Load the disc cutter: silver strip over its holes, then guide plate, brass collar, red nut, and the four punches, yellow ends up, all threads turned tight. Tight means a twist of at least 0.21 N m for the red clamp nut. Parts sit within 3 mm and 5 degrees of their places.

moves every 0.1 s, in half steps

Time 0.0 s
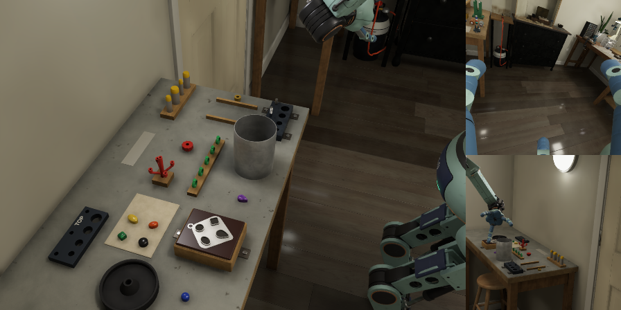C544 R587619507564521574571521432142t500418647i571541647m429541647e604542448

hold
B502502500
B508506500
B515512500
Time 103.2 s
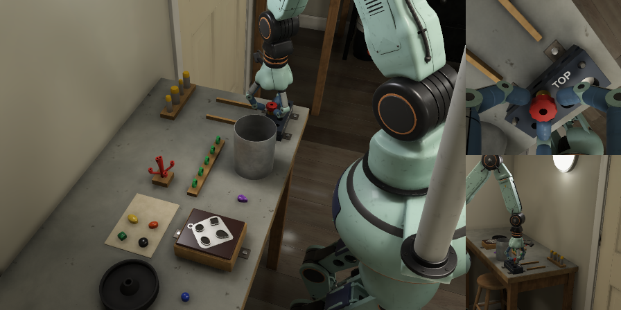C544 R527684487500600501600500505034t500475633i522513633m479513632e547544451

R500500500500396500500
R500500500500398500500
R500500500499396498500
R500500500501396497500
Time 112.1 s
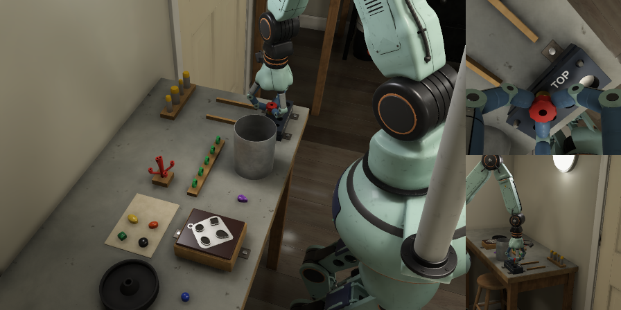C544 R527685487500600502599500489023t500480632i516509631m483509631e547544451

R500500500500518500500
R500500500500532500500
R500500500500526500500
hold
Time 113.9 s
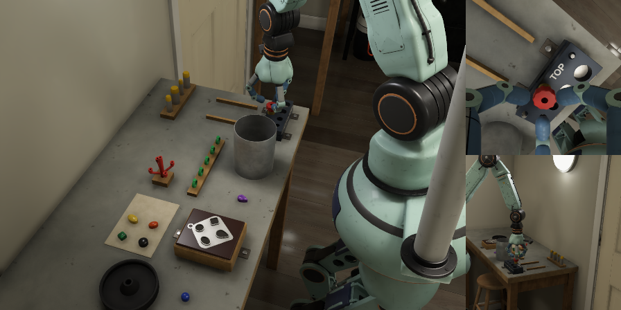C544 R526678487500600502598501482035t500475633i522512632m478512632e549541447

R466474509505444502500
R460482511507438505500
R459490509509436504500
R462494510512436505500
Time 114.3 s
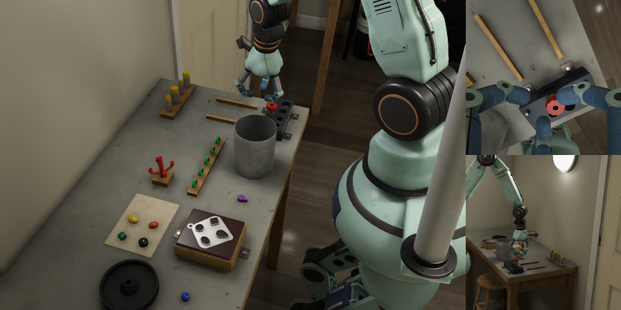C544 R518673489496600507597502526035t500475633i522513633m478513633e549540444

R465496510514436504500
R466498509514436504500
R468500508513438502500
R468500508513438499500
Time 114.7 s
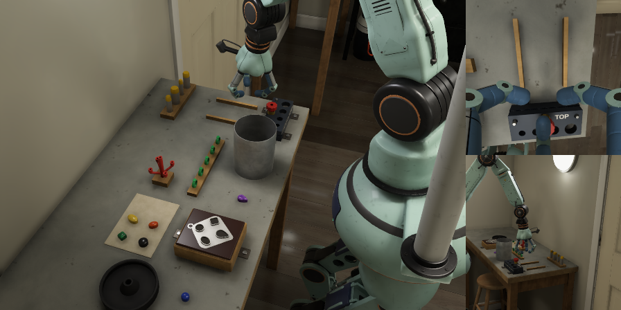C544 R510673491489599513573499568035t500475633i522513633m478513633e548540443

R467500507515436498500
R468498508515436498500
R470498507514436497500
R470500507514436492500
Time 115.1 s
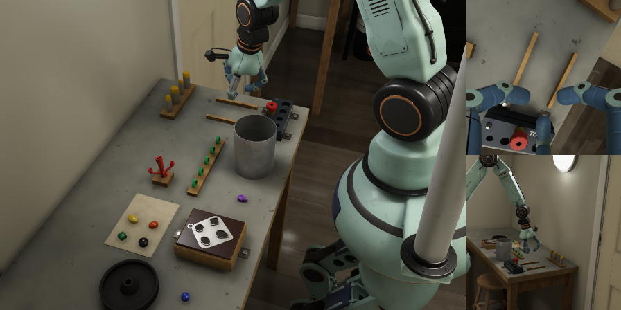C544 R503673493484597517533489594035t500475633i522513633m478513633e546541443

R470502507514438492500
R470500507512436493500
R473500508511438491500
R471500509513436491500
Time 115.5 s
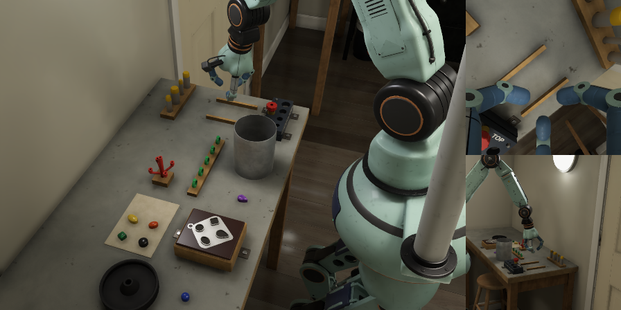C544 R497673495482597518486479597035t500475633i522513633m478513633e543543444

R470500507516436491500
R470500507516438491500
R470500507516438491500
R470500507516438491500
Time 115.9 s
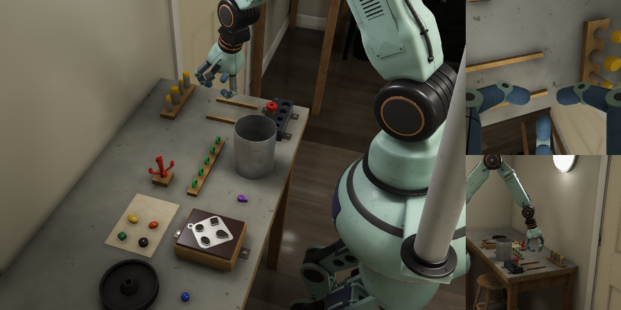C544 R490673496479596520442471576035t500475633i522513633m478513633e541544445

R470500507515438490500
R470500507515438490500
R468500508516438491500
R468500508516438491500
